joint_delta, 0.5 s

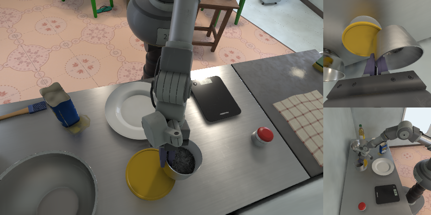R joints 17 62 -5 71 21 22 -21, 704 -232 145, 44 -9 -89, 25 97 2, 10. Torso joints 316. Camera 834 -359 664, -48 28 -83, 33 94 12

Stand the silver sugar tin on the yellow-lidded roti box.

R563562483406508540510490
